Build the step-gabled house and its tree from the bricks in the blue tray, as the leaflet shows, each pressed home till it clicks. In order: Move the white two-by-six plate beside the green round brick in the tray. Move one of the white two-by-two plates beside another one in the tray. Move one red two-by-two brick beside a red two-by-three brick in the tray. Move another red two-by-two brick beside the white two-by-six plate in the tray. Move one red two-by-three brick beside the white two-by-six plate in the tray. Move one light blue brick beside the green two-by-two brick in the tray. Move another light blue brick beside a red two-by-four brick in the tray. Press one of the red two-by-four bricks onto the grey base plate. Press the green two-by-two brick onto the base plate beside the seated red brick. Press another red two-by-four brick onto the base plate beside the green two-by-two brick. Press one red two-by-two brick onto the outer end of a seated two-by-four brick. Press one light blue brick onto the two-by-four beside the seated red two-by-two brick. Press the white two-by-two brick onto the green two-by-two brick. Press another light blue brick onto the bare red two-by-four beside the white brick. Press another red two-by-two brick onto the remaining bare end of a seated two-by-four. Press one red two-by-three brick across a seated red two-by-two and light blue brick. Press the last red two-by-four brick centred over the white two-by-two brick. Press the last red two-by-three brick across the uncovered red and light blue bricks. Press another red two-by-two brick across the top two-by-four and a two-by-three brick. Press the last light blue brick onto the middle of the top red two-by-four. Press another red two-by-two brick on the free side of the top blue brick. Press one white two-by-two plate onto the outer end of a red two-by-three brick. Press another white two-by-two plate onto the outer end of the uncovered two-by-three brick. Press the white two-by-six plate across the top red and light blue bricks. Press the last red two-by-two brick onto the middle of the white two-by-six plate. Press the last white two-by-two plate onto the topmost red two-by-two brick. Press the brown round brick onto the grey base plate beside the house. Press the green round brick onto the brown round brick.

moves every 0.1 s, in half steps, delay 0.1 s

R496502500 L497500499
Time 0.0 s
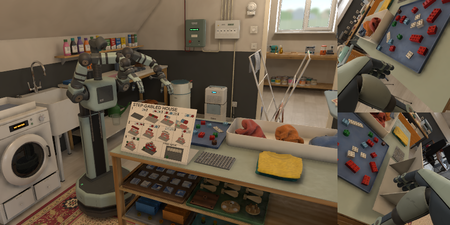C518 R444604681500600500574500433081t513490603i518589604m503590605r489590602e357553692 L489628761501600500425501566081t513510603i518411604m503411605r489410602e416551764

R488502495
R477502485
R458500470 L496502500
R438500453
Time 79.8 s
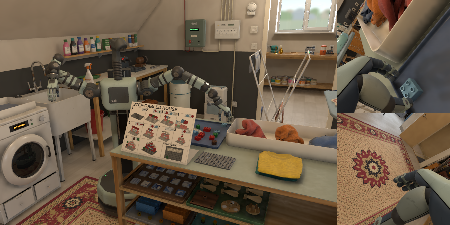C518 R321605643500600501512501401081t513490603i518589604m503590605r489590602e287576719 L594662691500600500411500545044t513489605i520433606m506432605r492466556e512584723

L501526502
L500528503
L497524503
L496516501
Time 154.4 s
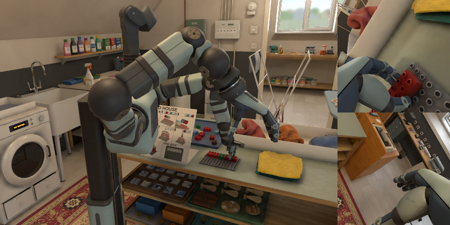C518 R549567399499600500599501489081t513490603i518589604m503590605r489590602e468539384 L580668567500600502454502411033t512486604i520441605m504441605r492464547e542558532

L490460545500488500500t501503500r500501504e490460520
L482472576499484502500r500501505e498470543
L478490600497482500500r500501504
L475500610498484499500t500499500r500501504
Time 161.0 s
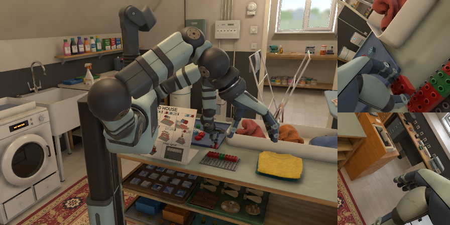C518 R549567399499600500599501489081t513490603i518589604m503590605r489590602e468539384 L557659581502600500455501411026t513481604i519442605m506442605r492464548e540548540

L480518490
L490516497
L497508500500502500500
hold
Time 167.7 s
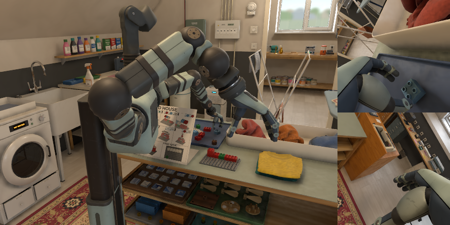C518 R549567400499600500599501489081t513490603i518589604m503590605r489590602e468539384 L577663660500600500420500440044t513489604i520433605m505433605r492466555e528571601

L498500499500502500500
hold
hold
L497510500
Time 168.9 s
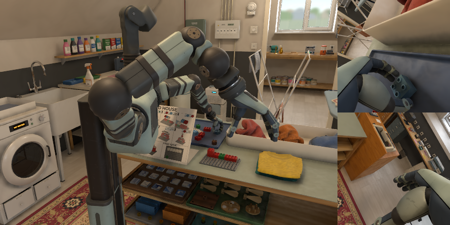C518 R549567400499600500599501489081t513490603i518589604m503590605r489590602e468539384 L577670659500600500420500440044t513489604i520433605m505433605r492466555e528577602

hold
Lt500496500i500504500m500503500
Lt500495500i500505500m500505500
Lt500495500i500505500
Lt500495500i500505500m500505500
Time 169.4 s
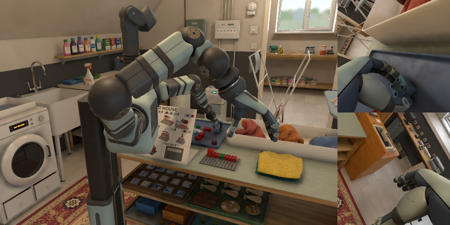C518 R549567400499600500599501489081t513490603i518589604m503590605r489590602e468539384 L577670659500600500420500440036t513485604i520437605m505437605r492466555e528577602

Lt500496500i500505500m500505500
Lt500496500i500506500m500505500
Lt500496500i500506500m500505500
Lt500497500i500502500m500501500
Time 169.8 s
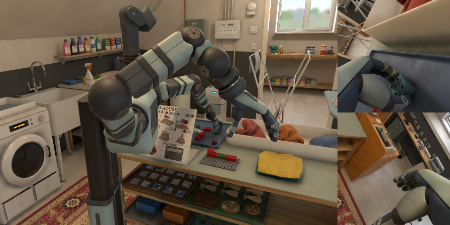C518 R549567400499600500599501489081t513490603i518589604m503590605r489590602e468539384 L577670659500600500420500440029t513483605i520442606m505442605r492466555e528577602

Lt501489498i499504499m500503499r500500499
Lt501482495i499507497m500506497r500500498
Lt502481495i499509497m500508497
Lt502481495i499511497m500510497r500500498
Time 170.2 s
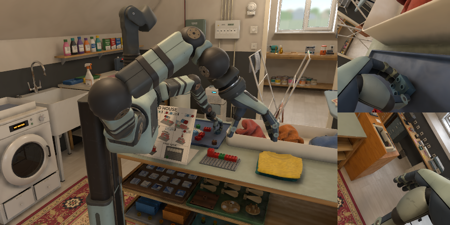C518 R549567400499600500599501489081t513490603i518589604m503590605r489590602e468539384 L577670659500600500420500440027t513481604i520442605m506442605r492466554e528577602

Lr500500498
Lm499510497r500500498
Lr500500498
L497494500
L497484500r500500498
L500466497500498500500
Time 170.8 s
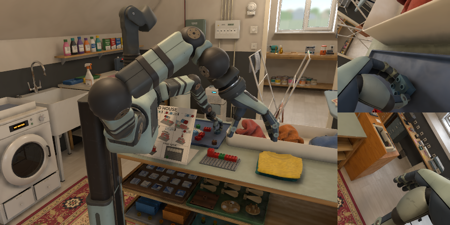C518 R549567400499600500599501489081t513490603i518589604m503590605r489590602e468539384 L577669659500600500420500440026t513481604i520442605m505442605r492466551e528576602

L499442492501494498500
L496424478501492498500r500499498e512418467
L493414458500490500500e513404451
L489418440500488500500e510400438
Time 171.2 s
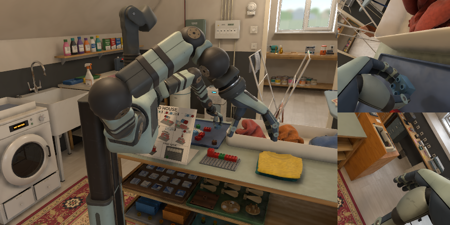C518 R549567400499600500599501489081t513490603i518589604m503590605r489590602e468539384 L576654655500600500423500436026t513481604i520442605m505442605r492465548e530560596

L484428422500486500500e508404427
L482446408500486500500t501481495r500499499
L481460400500486500500
L479474396499486502500
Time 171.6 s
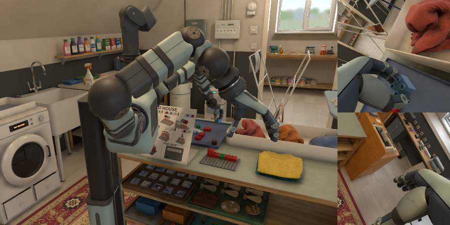C518 R549567400499600500599501489081t513490603i518589604m503590605r489590602e468539384 L573642639501600500429501429026t513481604i520442605m505442605r492464547e531542579

L480482394497486500500
L481490393498486499500
L479496392500488500500
L479502392499488502500
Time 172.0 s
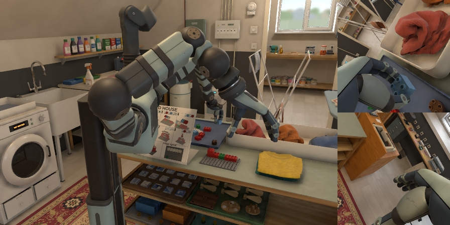C518 R549567400499600500599501489081t513490603i518589604m503590605r489590602e468539384 L569638616502600500437501422026t513481604i520442605m505442605r492464547e531534561

L480506394500486500500
L479516396500486500500
L479526399500486500500e498512397
L481540407498486499500e501522420
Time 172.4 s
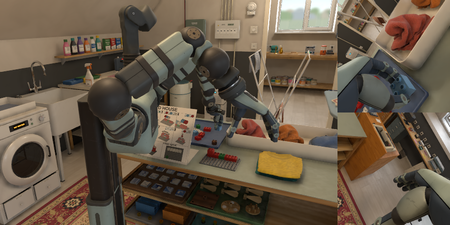C518 R549567399499600500599501489081t513490603i518589604m503590605r489590602e468539384 L565640593502600500445501417026t513481604i520442605m505442605r492464547e531534539

L483556421500488500500e508528454
L488564442499490502500e519532487
L495562467497492500500e525538496
L496552485498494499500e522536496
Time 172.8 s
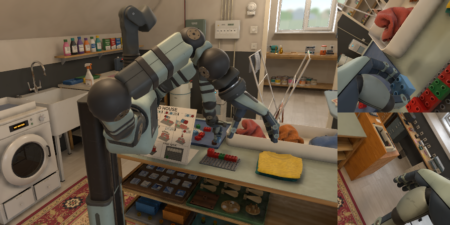C518 R549567399499600500599501489081t513490603i518589604m503590605r489590602e468539384 L562651577501600500452500412026t513481604i520442605m505442605r492464547e536542533

L496540495501496498500
L496524499500496500500
hold
hold
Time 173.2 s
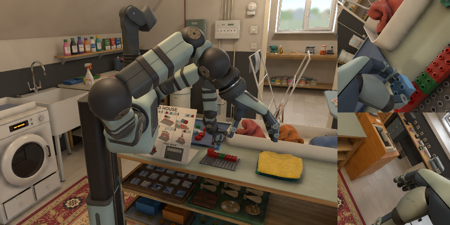C518 R549567399499600500599501489081t513490603i518589604m503590605r489590602e468539384 L562658575502600500455500411026t513481604i520442605m505442605r492464547e538547533

hold
hold
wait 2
L499504504
hold
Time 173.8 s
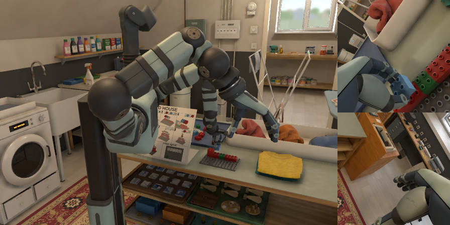C518 R549567399499600500599501489081t513490603i518589604m503590605r489590602e468539384 L562658576502600499455500411026t513481604i520442605m505442605r492464547e538547533

hold
L498502503
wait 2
L499508502500502503500
L496514502499502504500
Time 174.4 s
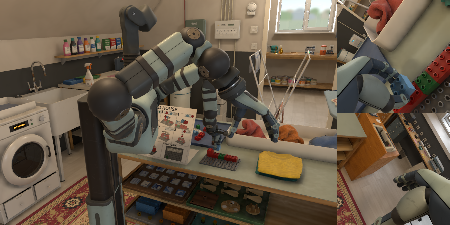C518 R549567399499600500599501489081t513490603i518589604m503590605r489590602e468539384 L562658576502600500455500411026t513481604i520442605m505442605r492464547e539548533

L496520502
L498524503
L499520502
L499514502
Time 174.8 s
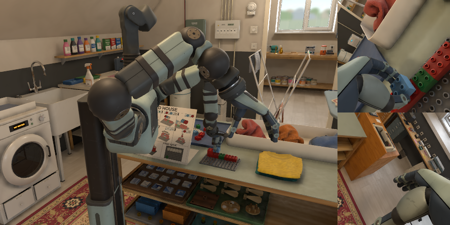C518 R549567399499600500599501489081t513490603i518589604m503590605r489590602e468539384 L562662576500600499454499411026t513481604i520442605m505442605r492464547e540551534

L499512502
L496512502
L496510502
hold
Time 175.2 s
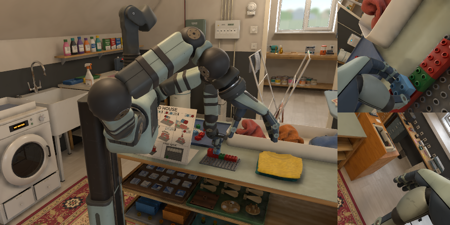C518 R549567399499600500599501489081t513490603i518589604m503590605r489590602e468539384 L562664576500600499454499411026t513481604i520442605m505442605r492464547e541553534

hold
L499510502t502477493i499512497m500511495
L499516502t503471490i498515496m500514494
L499520502t503470489
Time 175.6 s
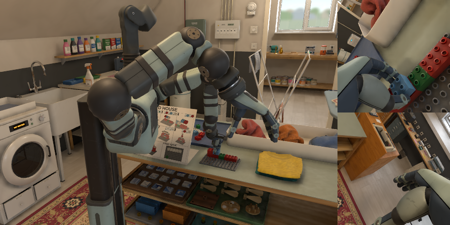C518 R549567399499600500599501489081t513490603i518589604m503590605r489590602e468539384 L562665576500600500454500411026t513481604i520443605m506443605r492464547e541554534

L499522502
L499518502
L497516500499500502500
L499510502
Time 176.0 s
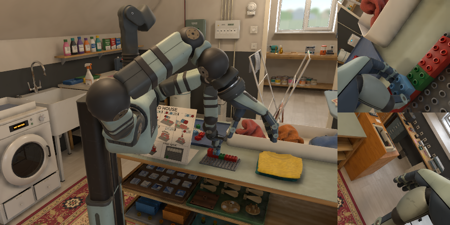C518 R549567399499600500599501489081t513490603i518589604m503590605r489590602e468539384 L562666576500600500454500411025t513481604i520443605m506443604r492464547e542555534

L499504502
hold
hold
hold
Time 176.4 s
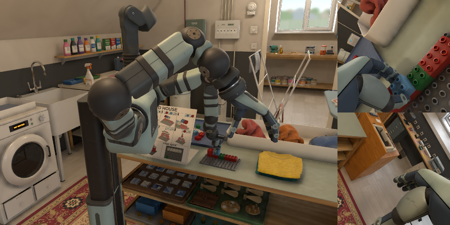C518 R549567399499600500599501489081t513490603i518589604m503590605r489590602e468539384 L562665576499600499454499411026t513481604i520443605m506443605r492464547e542554534

L498504503t501484496i499508498m499507498
L498502503t500501500i500501500m500501500
Li500499500m500499500
L498502503
L499500502t500499500i500499500m500499500
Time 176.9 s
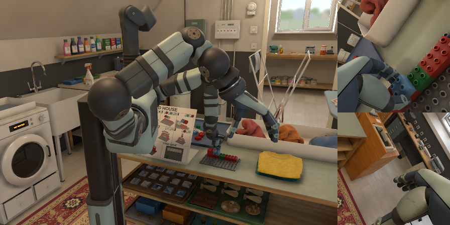C518 R549567399499600500599501489081t513490603i518589604m503590605r489590602e468539384 L562665576499600499454499411029t513484605i520442606m506442605r492464547e542554534

L499498502t500500499i500499500m500499500
L499490502t500504500i500495500m500495500
L499478504t500507500i500492500m500491500r500501504
L509466519500496500500i500492500r500502505
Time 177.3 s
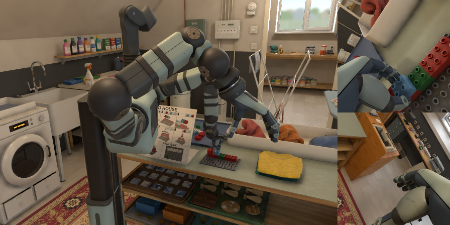C518 R549567399499600500599501489081t513490603i518589604m503590605r489590602e468539384 L562663576499600499454499411034t513486604i520439606m506438605r492464547e540551534

L519460536500494500500t500503500m499496500r500502506
L530474564500492500500r500501504
L535490592500488500500t500499500r500501503
L527500606500486500500r500500502
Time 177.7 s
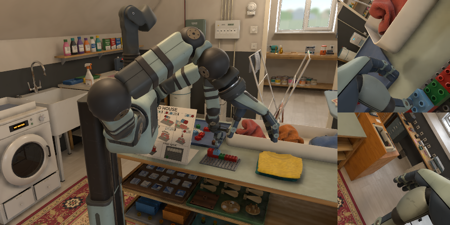C518 R549567399499600500599501489081t513490603i518589604m503590605r489590602e468539384 L567656586499600500459499409045t513490604i520432606m505433605r492466553e540547544

L518502609500488500500
L502502607500488500500r500500501
L486500606500488500500
L472500603501488498500
